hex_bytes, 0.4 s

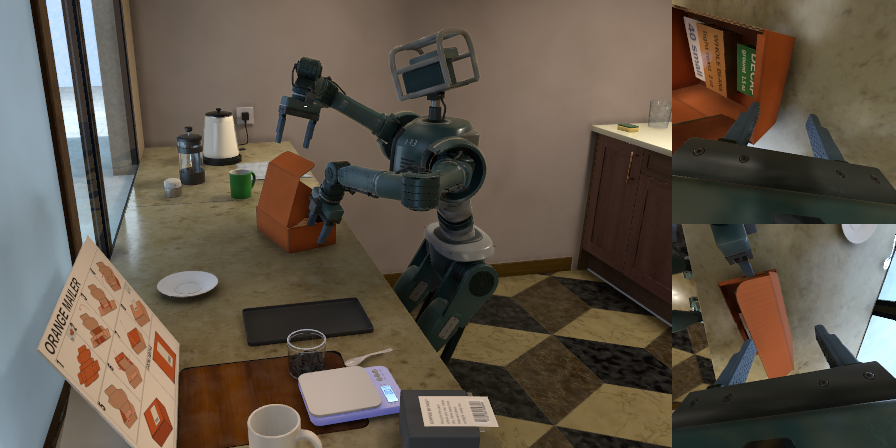R -125 387 1753, -24 96 -14, -84 -28 -48, 80. L -55 621 1643, -30 90 31, 44 42 -79, 63. Base. Camera 692, 0 34 94, 100 0 0

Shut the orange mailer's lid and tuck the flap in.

7E57D58B083B7F77FD44C8008008008008008006E5800800800
